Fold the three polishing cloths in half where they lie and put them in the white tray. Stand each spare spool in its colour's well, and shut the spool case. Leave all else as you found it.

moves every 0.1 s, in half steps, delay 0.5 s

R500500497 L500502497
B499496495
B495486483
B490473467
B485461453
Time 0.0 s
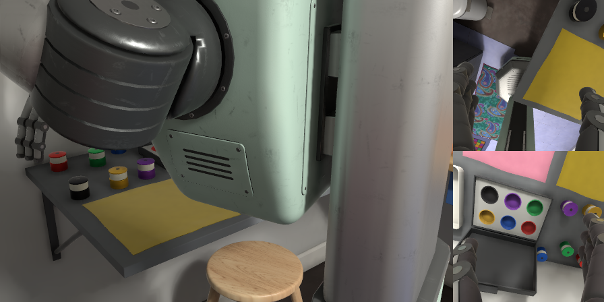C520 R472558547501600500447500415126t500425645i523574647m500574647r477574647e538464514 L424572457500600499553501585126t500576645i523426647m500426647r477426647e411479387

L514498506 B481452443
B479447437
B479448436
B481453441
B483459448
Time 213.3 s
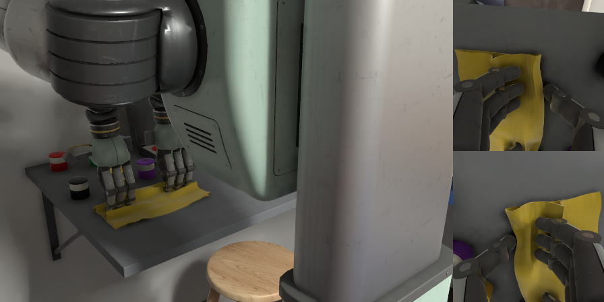C520 R467615505503600496560495420023t500475645i523516646m500516646r477513647e527506525 L437615482503600496440505580023t500528645i523482646m500487647r477484646e402507430

Ri500494500m500495500r500495500 Li500505500m500505500r500505500
Rt500506500i500495500m500495500r500495500 Li500505500m500505500r500505500
Rt500505500i500495500m500495500 Lt500494500i500505500r500505500
Rt500505500i500495500m500495500 Lt500494500i500505500r500505500
Rt500506500i500495500 Lt500493499i500505500r500505500
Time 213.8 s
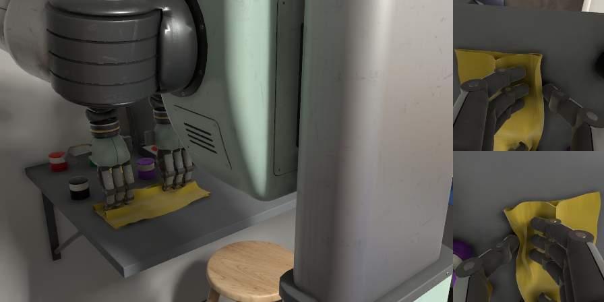C520 R467615505503600496560495420013t500479645i523511647m500510647r477506647e527506525 L437615482503600496440505580016t500527646i523487647m500493647r477489646e402507430

Rt500502499i500498500m500499499 L502508496t500492499i500506500
Rt500511496i500495498m500494497r500496498
Rt500520491i500491495m500488495r500491496 Lt500492499
Rt500527486i500487493m500485493r500488494 Lt500494498i500503499m500503499r500503499
Lt500484494i500507497m500508497r500507497
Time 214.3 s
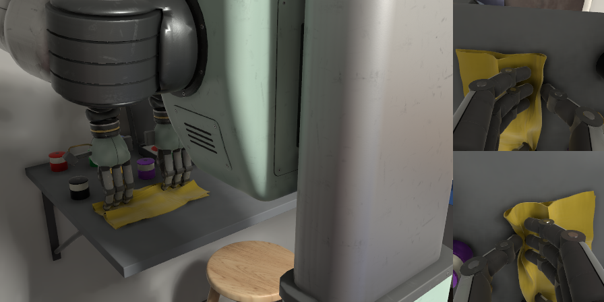C520 R467615504503600495560494420002t500484646i523504647m500503647r477500647e527506525 L437615482503600496440505580007t500523646i523494647m500499647r477497647e402507430

Rt500525487 Lt500476489i500511494m500512494r500512494
Ri500492496 Lt500474488i500511494m500513493r500512494
L500508497t500478489m500514493
R504504502 Lr500508495
hold
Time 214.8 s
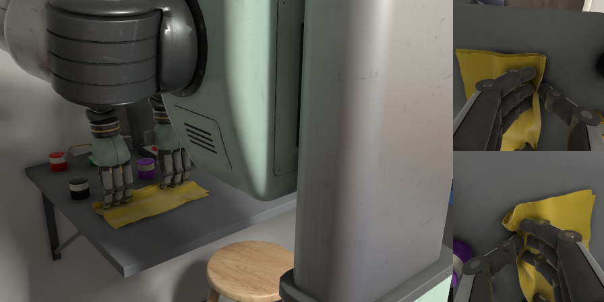C520 R467615504503600495560494420000t500486645i523498645m500504647r477495645e527506525 L437615482503600496440505580004t500520646i523499647m500499647r477500647e402507430

hold
hold
hold
L500508497
hold
R503504503
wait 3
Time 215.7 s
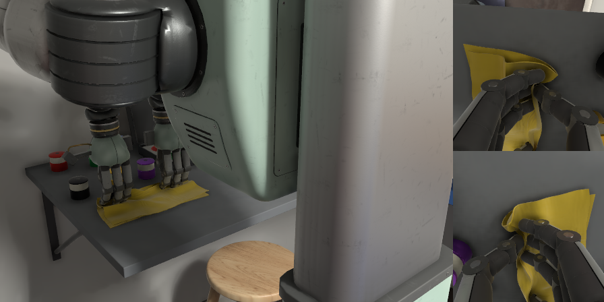C520 R467615504503600495560494420000t500486645i523498645m500504647r477495644e526506525 L437615482504600495440506580000t500515643i523509642m500498647r477505645e402507430

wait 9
R504500502 L500504497
R503496500 L500500497
R503490500 L502494496
R504484499503500500500 L503486494501500501500
R507478496m500483492 L503476494
R507470493504500502500 L503470492503500503500
R507466493 L504466490
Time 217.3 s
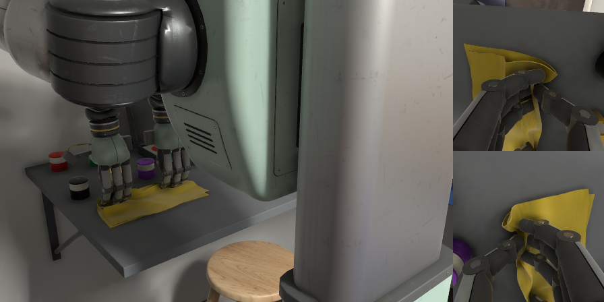C520 R467615504503600495560494420000t500486645i523498645m500504647r477495644e526506525 L437615482504600495440506580000t500515643i523509641m500498647r477505645e402507430

R507466493 L504466490
R504478496501502501500 L503478494501498501500
hold
L499500499
hold
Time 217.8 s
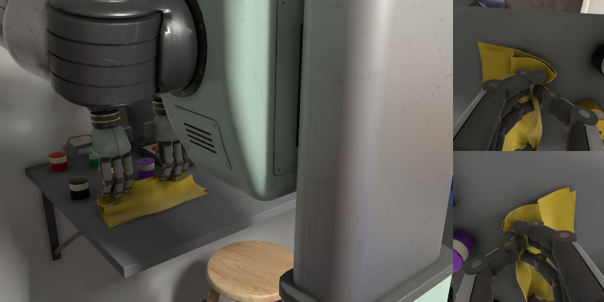C520 R468610503503600496560495420000t500488645i523491641m500505648r477495644e528502525 L438610481503600496441505580000t500514643i523510641m500497647r477505644e401504428

hold
R504498499 L500498497
R507486496 L503486494
R507470493503500500500 L506470489501500501500
R507460490504500502500 L507460487e499470487
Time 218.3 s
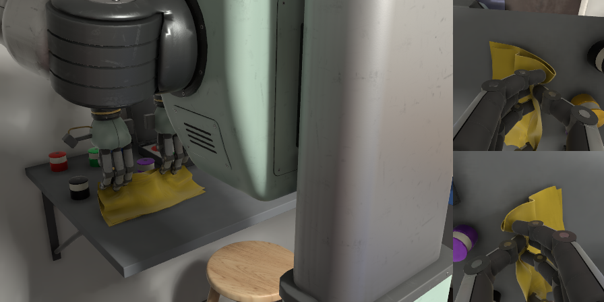C520 R468605502502600497560496420000t500488645i523491641m500506648r477495644e529500525 L439605480502600497440504580000t500514643i523510641m500497647r477505644e401501427

R510456488 L509456489503500503500e502466487
R510452490501500501500 L510452490e502466487
R512450492501500501500 L512450492501500501500
R514452495 L514452495501500501500
R518458499501502501500 L517460498
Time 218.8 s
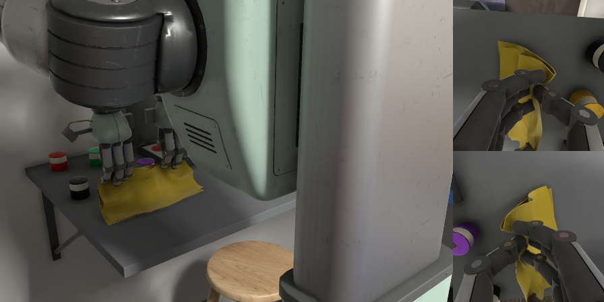C520 R469602501502600497560497420000t500488645i523491641m500506648r477495644e530498525 L439601479502600497440503580000t500514643i523510641m500497647r477505644e401499426

R523464503501500501500 L521464505e518464502
R528468512e531472498 L527468511e528456509
R535478519e535466497 L534476518e531468518
R539484524e541466497 L538484525e530484526
R542490529e547480500 L542490529
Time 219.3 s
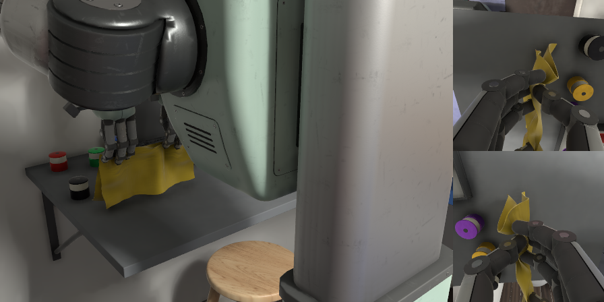C520 R472587499500600499560499420000t500488645i523491641m500506648r477494644e535490524 L443587478500600500440500580000t500514643i523510641m500497648r477505644e401491423

R546494531 L544494532
R547498532 L546500531
R546502531 L545502529
R540502528 L539502526
R535502522 L532502522
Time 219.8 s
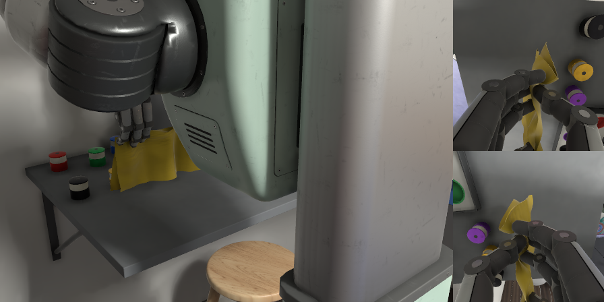C520 R480580504500600500560500420000t500489645i523491641m500506648r477494644e545482524 L451580483500600499440500580000t500514643i523510641m500497648r477505644e408483427

R525502515 L524502516
R517500509 L517502509
R508500506 L508504503
hold
R500502497
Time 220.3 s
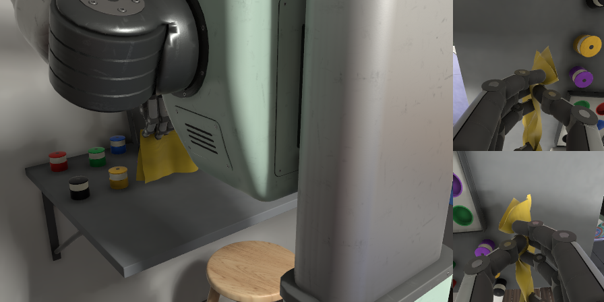C520 R492580513500600500560500420000t500489645i523491641m500506648r477494644e559482526 L463579491500600499440500580000t500514643i523510641m500497648r477505644e418483436

hold
hold
hold
hold
hold
hold
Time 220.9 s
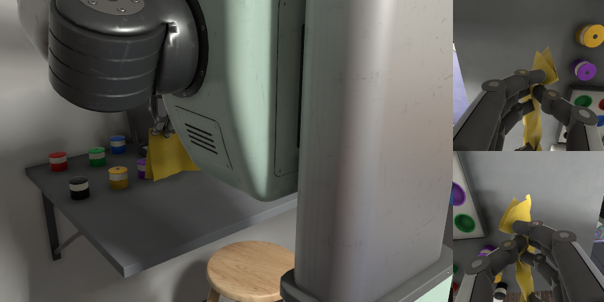C520 R495580515500600500560500420000t500489645i523491641m500506648r477494644e564483526 L466579494500600499440500580000t500514643i523510641m500497648r477505644e422484440

B500499500
B500495500
B500487500
B500478500
L504502502 B499469500
B499462500
B499455500
B499449500
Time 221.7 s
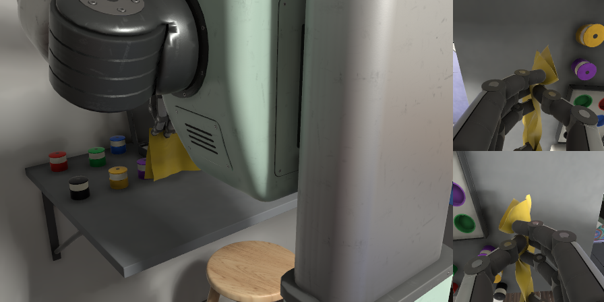C520 R495580515500600500560500420000t500489645i523491641m500506648r477494644e564483527 L466579494500600499440500580000t500514643i523510641m500497648r477505644e422484440

B499444500
B499440500
B499438500
B499435500
B499435500
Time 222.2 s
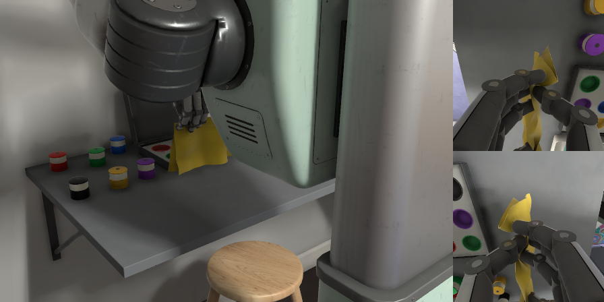C520 R510580526500600500560500420000t500489645i523491641m500506648r477494644e579483537 L480580504500600499440500580000t500514643i523510641m500497648r477505644e436484450

B499434499
B499437499
L499500496 B499439500
B499442500
B499448500
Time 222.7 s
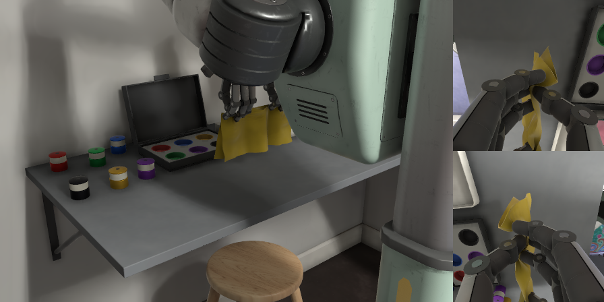C520 R536580546500600500560500420000t500489645i523491641m500506648r477494644e605483557 L507580524500600499440500580000t500514643i523510641m500497648r477505644e463484470

B500454500
B500460500
B499468500
B499476500
B500484500
